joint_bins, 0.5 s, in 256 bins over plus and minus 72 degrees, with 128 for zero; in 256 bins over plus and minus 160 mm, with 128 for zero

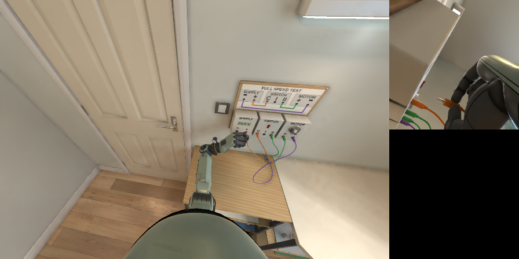R joints 7 24 63 -123 -93 99, 604 -300 278, -7 -100 -6, -10 -5 99, 0, tips 21 43 128, 26 66 131, 8 54 76, -14 51 68. Torso joints 671. Base. Camera 112 1 854, 71 1 -70, 2 -100 0

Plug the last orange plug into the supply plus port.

128 130 125 130 127 141 1 128 128 128 128 128 128 128 128 128 128 128 128 128 128 128 128
